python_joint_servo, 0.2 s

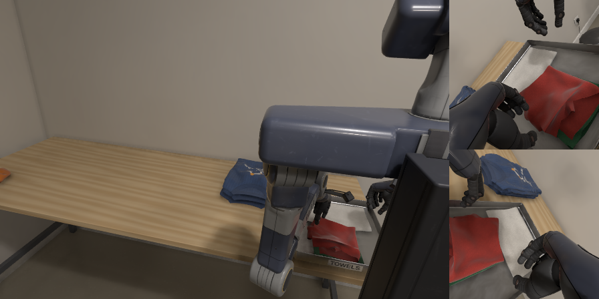R joints 9 16 -10 109 23 -92 -28, 463 -135 168, 0 0 -100, 80 60 0, 19, tips 15 30 124, 21 64 125, 4 64 125, -13 64 122, -28 65 109. L joints 15 0 -37 118 1 -81 -2, 398 62 133, 0 0 -100, -91 41 0, 36, tips 15 -21 124, 21 -73 125, 4 -73 125, -12 -73 121, -27 -76 109. Torso joints 681. Base. Camera -463 238 734, 90 19 -40, 23 -97 4
right.servo_j([0.165, 0.283, -0.174, 1.899, 0.407, -1.614, -0.485])
right.gripper.move(0.019)
right.move_thumb(0.015, 0.030, 0.124)
right.move_index(0.021, 0.064, 0.125)
right.move_middle(0.004, 0.064, 0.125)
right.move_ring(-0.013, 0.064, 0.122)
right.move_little(-0.028, 0.065, 0.109)
left.servo_j([0.263, 0.001, -0.644, 2.061, 0.026, -1.414, -0.042])
left.gripper.move(0.036)
left.move_thumb(0.015, -0.021, 0.124)
left.move_index(0.021, -0.073, 0.125)
left.move_middle(0.004, -0.073, 0.125)
left.move_ring(-0.012, -0.073, 0.121)
left.move_little(-0.027, -0.076, 0.109)
torso.move(0.681)
base.move(0.000, 0.000, 0.000)

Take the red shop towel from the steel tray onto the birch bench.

right.move_thumb(0.015, 0.029, 0.124)
right.move_middle(0.004, 0.063, 0.126)
right.move_little(-0.028, 0.066, 0.109)
left.servo_j([0.231, -0.053, -0.671, 2.026, -0.126, -1.336, 0.130])
left.move_middle(0.004, -0.072, 0.125)
left.move_little(-0.027, -0.075, 0.109)
